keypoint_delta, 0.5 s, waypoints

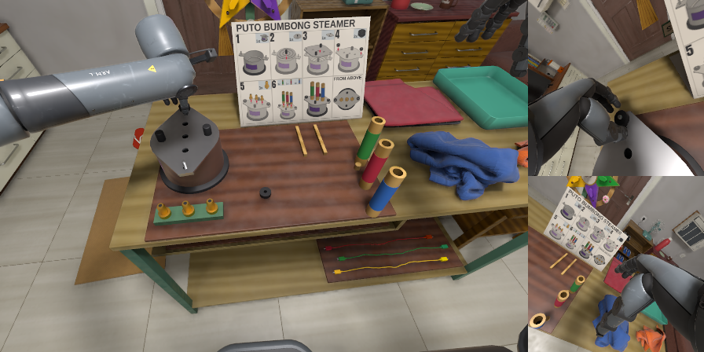R 353 165 391, 0 100 0, -6 0 100, 96, tips 17 -13 122, 29 106 123, 6 107 125, -18 107 121. L -220 379 564, -1 100 1, 48 1 -88, 40, tips 17 -19 123, 26 -75 125, 6 -75 124, -15 -75 121. Camera 1326, 0 77 64, 100 0 0

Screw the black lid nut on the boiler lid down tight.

R500500500 L505501496498499505502499497t500498501i500503500m500502500r500503500
